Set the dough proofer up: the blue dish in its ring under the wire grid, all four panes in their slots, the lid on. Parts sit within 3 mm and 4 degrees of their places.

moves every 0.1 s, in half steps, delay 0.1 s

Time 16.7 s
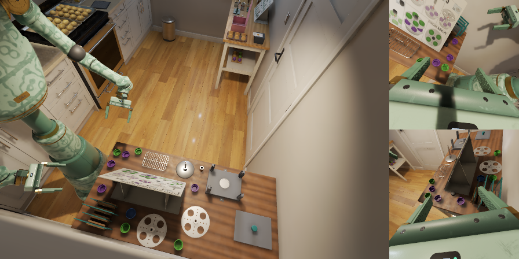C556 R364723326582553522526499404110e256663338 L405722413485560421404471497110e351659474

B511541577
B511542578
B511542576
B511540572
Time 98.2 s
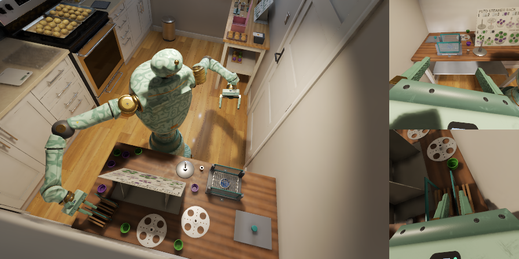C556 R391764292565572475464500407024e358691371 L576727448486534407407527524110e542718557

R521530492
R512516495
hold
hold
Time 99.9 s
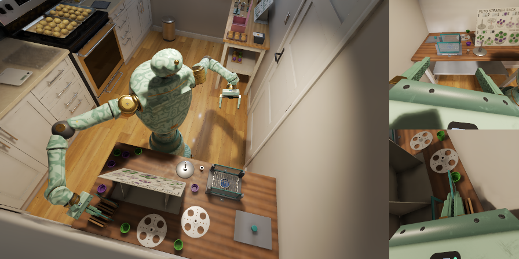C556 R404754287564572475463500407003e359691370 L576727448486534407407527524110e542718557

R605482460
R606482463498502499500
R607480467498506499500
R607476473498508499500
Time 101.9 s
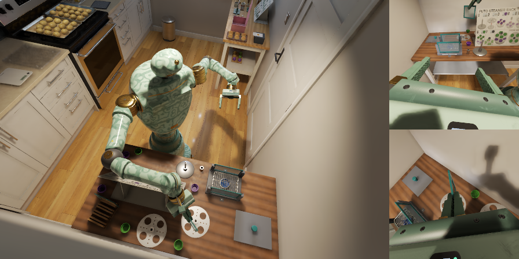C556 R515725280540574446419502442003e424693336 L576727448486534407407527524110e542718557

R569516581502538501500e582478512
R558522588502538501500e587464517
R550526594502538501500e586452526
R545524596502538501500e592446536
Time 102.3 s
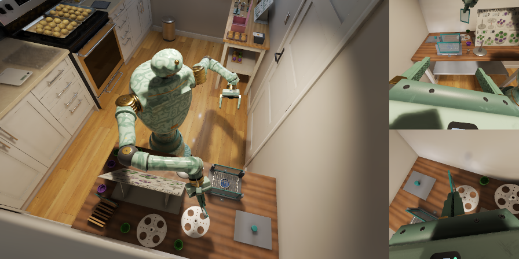C556 R530729297524575438406502466003e442688338 L576727448486534407407527524110e542718557

R542518598504540501500e601452547
R542512599504540501500e600466555
R539506603504538501500
R537498606504538501500
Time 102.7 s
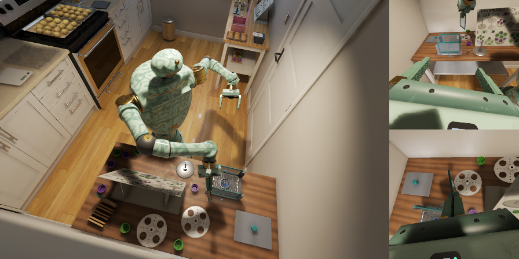C556 R539733318505576435400501494003e462678347 L576727448486534407407527524110e542718557

R533506601502536501500
R530522589502530501500
R521536566502522501500
R512540535502512501500
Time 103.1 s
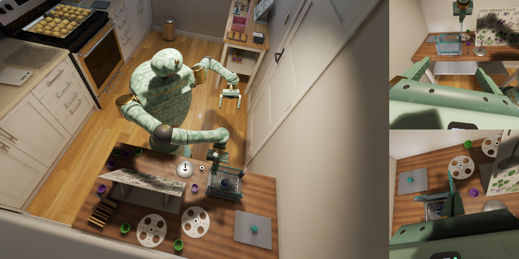C556 R545736338489577437402501518003e480678361 L576727448486534407407527524110e542718557

R502532513
R499516502500500500500
hold
hold
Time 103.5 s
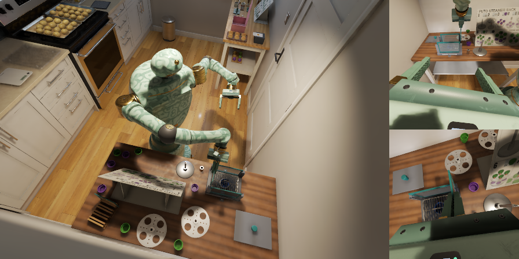C556 R546742341486577438402500522003e484683365 L576727448486534407407527524110e542718557

hold
R497506503
R496512505
R496516505
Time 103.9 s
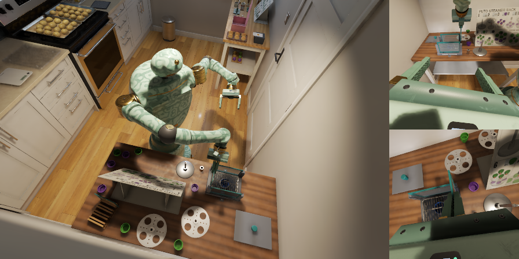C556 R546743342487577438402500521003e484683365 L576727448486534407407527524110e542718557

R497514501
R497512497
R496510492498500499500
R499508497494500500500
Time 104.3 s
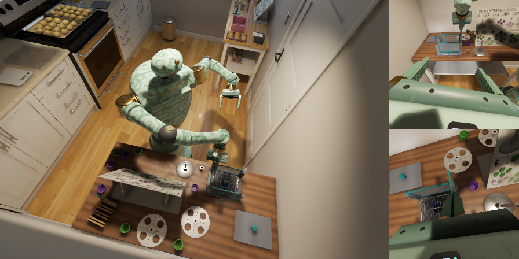C556 R546746341486577438402500521003e484685364 L576727448486534407407527524110e542718557

R501510504491500503500
R503522511489500503500
R503540511491500503500
R500562506
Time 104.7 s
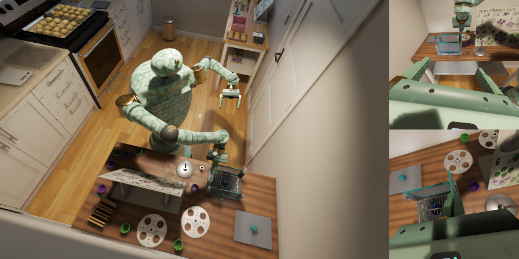C556 R546750342485573433402500522003e486687366 L576727448486534407407527524110e542718557

R499576504498500499500
R499566504
R499544502
R499522504
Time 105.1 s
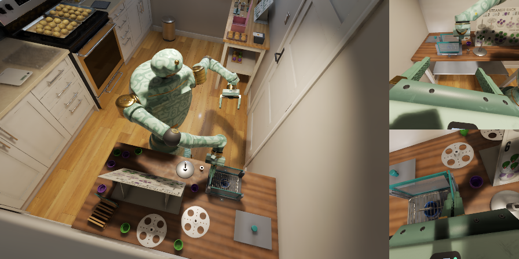C556 R546763343485571431402500522003e488696369 L576727447486534407407527524110e542718557

hold
hold
R501498504
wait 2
R501498504502500501521
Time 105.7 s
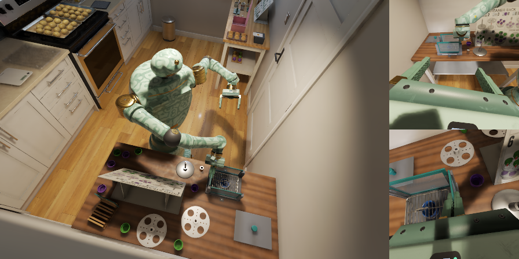C556 R546765343485571431402500522003e488699369 L576727448486534407407527524110e542718557

hold
hold
hold
R498496499
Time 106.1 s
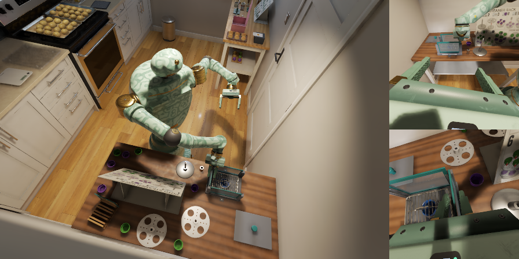C556 R546765343485571432402500521024e488698370 L576727448486534407407527524110e542718557

R498478499
R499458497
R500446487500498500500
R503448472500494500500
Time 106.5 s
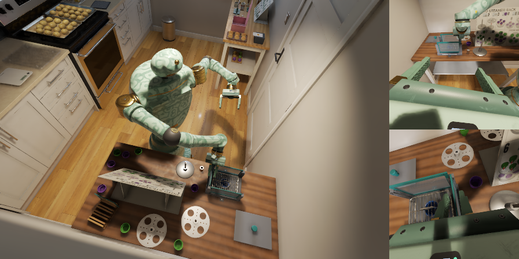C556 R546759343485572432402500521024e488695369 L576727448486534407407527524110e542718557

R507460439500484500500
R508474410500476500500e472484464
R509486392499472502500
R509494387499470502500
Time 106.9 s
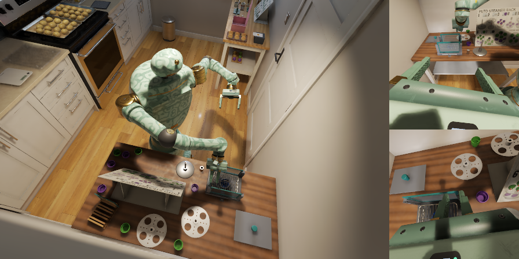C556 R548752328494572430400500508024e483690363 L576727448486534407407527524110e542718557

R502496387500468500500
R492490388500466500500
R478482390500464500500
R466476397500462500500
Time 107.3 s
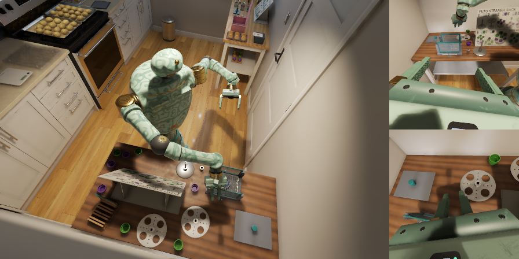C556 R548750304509572431401498485024e475692355 L576727448486534407407527524110e542718557

R455468404500462500500
R446464411500462500500
R438460419502462501500
R430458425501462503500
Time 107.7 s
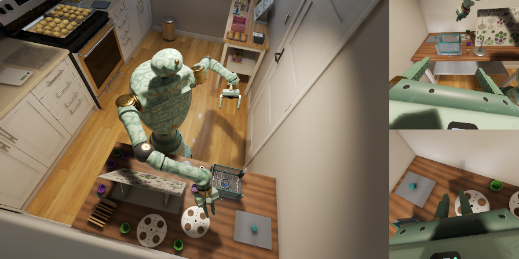C556 R538744284527572436409498459024e458690344 L576727448486534407407527524110e542718557

R421462437499464502500
R411468449500466500500
R401478462500468500500
R393488474502472501500
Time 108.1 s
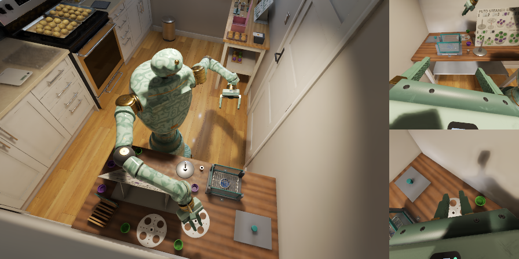C556 R521736272542573445423497437024e437688337 L576727448486534407407527524110e542718557

R390498488502474501500
R390504496500476500500
R387510504499480502500
R388514510501482503500
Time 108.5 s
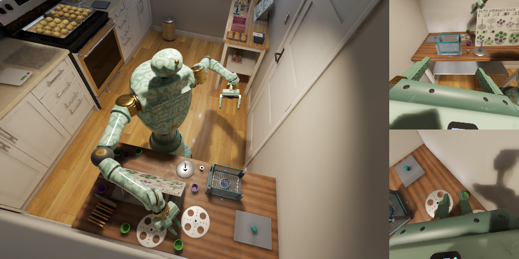C556 R497736269551573454436497424024e414690336 L576727448486534407407527524110e542718557

R390518517502484501500
R391522520502486501500
R392526524502486501500
R390526528502488501500
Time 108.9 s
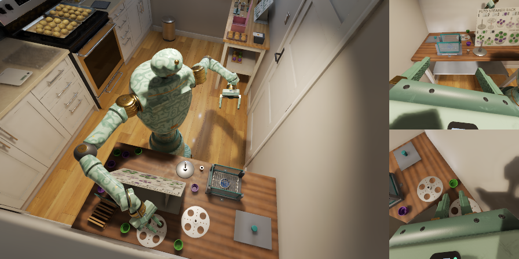C556 R474740272555573460445496417024e393693342 L576727448486534407407527524110e542718557

R392528530501488503500
R393528531501488503500
R393528531502490501500
R393526533502490501500
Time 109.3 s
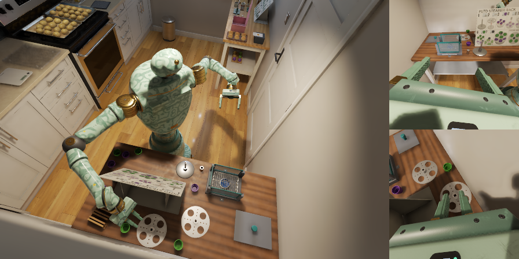C556 R451745278558574465452496412024e376695352 L576727448486534407407527524110e542718557

R392524535502490501500
R395524538502490501500
R396524542499490502500
R397522547499490502500
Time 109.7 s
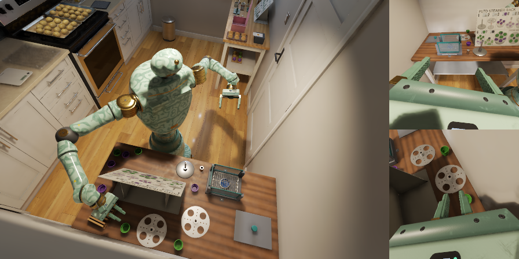C556 R428750286560574469458497409024e364694364 L576727448486534407407527524110e542718557

R401520554502492501500e460500561
R405516560502494501500e460506567
R417510570500496500500e461502576
R427506577
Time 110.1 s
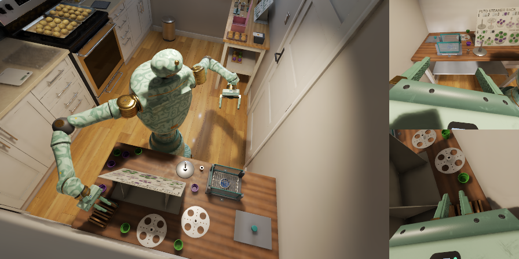C556 R407754297561574472462496407024e355694377 L576727447486534407407527524110e542718557

R445508566
R462506547502498501500
R482506524
hold
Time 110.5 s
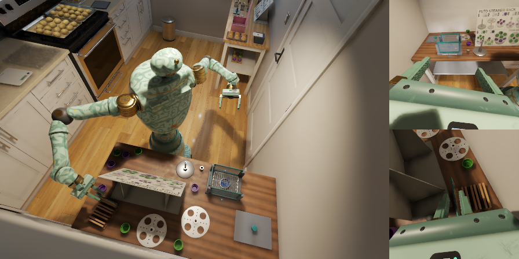C556 R397756310561574473463496407024e349693391 L576727448486534407407527524110e542718557

R500500500
hold
R500502500
R497520501497500501500
R497540501
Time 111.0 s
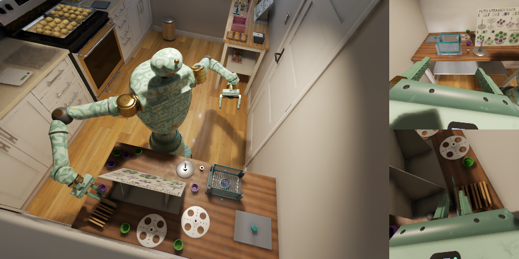C556 R396756310562574473464497407024e349693392 L576727448486534407407527524110e542718557

R508548496497500501500
R518548491
R523542488
R520532490
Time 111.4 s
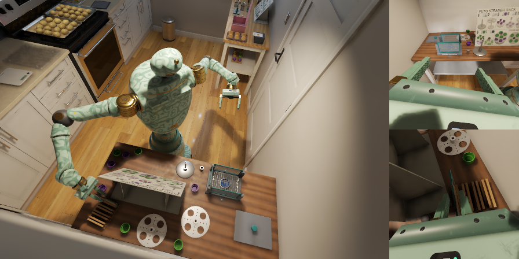C556 R398765309561574472464495407024e350695389 L576727448486534407407527524110e542718557

R512516495
hold
hold
R500500500
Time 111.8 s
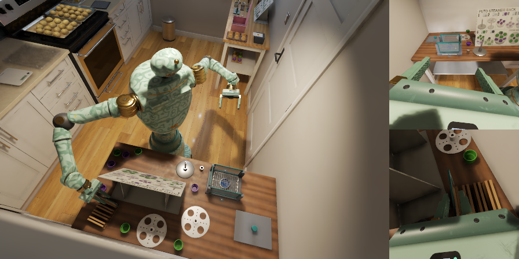C556 R401770308561574472464495407024e351696386 L576727448486534407407527524110e542718557

R500500500500500500476
hold
hold
hold
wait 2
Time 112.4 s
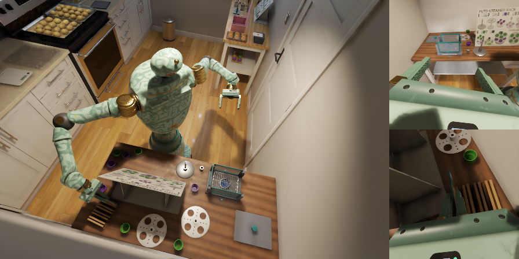C556 R401770308561574472464495407003e351696386 L576727448486534407407527524110e542718557

R500496500
R500480500
R502462501
R501454498e495496515
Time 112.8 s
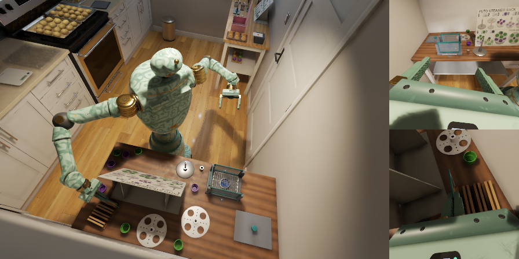C556 R401767308561574472464495407003e351696386 L576727448486534407407527524110e542718557

R502452492
R504450468
R508448444
R512444428500504500500
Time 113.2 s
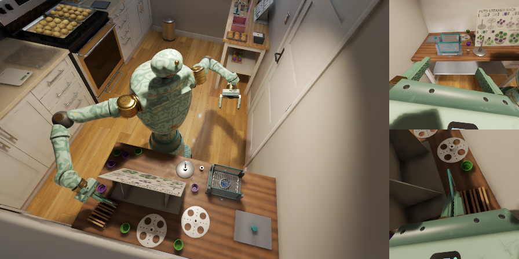C556 R401757304561574472464495407003e350694387 L576727448486534407407527524110e542719557

R519434426500510500500
R525422435500516500500
R528412444500520500500
R532406453501524498500
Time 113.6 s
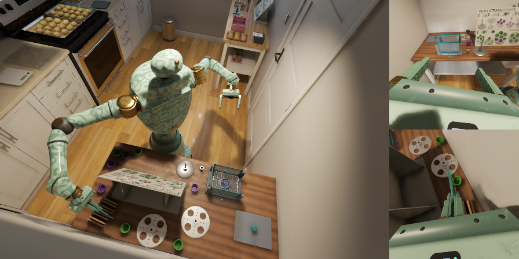C556 R406742289558575468456496410003e355693377 L576727448486534407407527524110e542719557

R534404460501528498500
R534404465500530500500
R536402467500530500500
R538404472501532498500
